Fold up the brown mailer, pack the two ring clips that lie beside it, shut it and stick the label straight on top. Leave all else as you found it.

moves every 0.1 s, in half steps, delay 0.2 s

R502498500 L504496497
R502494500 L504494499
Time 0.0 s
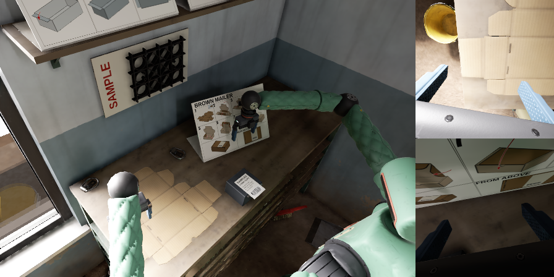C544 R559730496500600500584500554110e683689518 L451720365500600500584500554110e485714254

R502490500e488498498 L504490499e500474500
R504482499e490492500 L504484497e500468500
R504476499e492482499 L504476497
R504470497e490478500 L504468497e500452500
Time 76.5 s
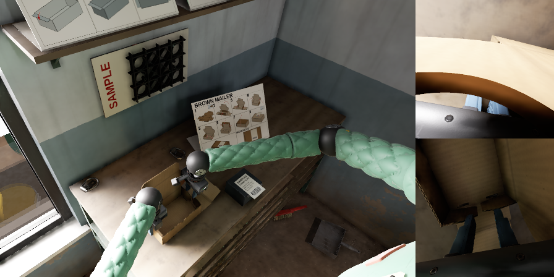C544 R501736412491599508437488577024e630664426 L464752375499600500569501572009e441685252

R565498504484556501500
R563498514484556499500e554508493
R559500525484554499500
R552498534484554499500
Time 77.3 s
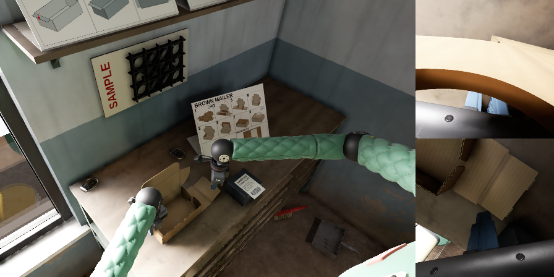C544 R525736423491599492514509598000e654668422 L464752375499600500569501572009e441685251

R509522553486554500500
R500530553486554498500
R495538547486554498500
R494542539486550500500e481524485
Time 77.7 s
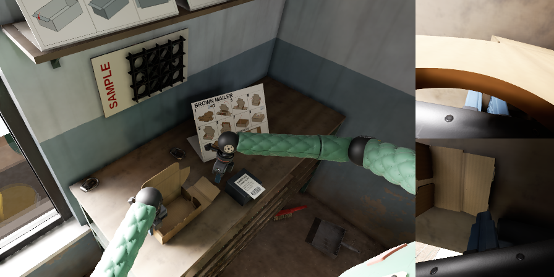C544 R526741433488598486547518586000e657672419 L464752375499600500569501572009e441685251

R498548523492534501500e482522487
R499548508496516501500
R500532500
hold
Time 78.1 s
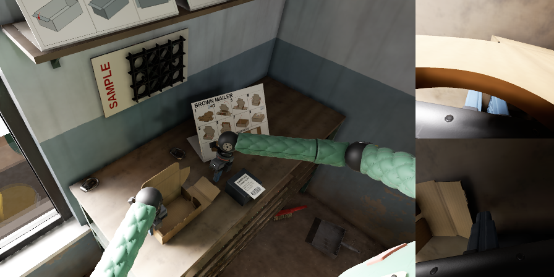C544 R526752439484597482567524570000e655676417 L464752375499600500569501572009e441685251

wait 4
R500498498
hold
hold
R500498498
hold
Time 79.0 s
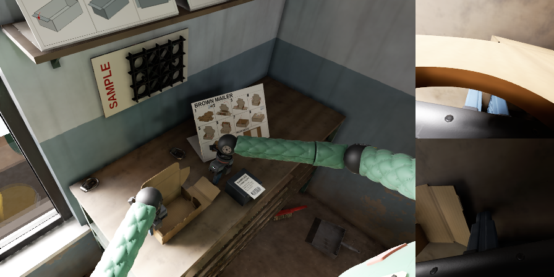C544 R525752438484597482567524570000e655676416 L464752375499600500569501572009e441685251

R499498496500502502500
R494504489495502507500
R487508482489502510500
R478498475488502512500
R471482472488500514500
R470472466
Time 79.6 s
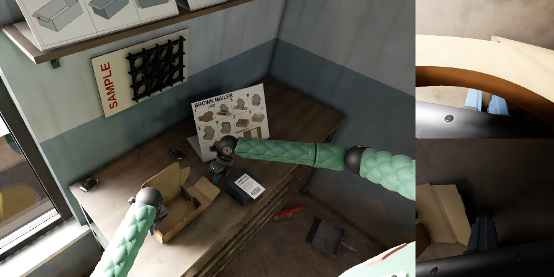C544 R523754436479595478567531568000e655679414 L464752375499600500569501572009e441685251

R465468461497500505500
R463464461
R466462465
R465456461
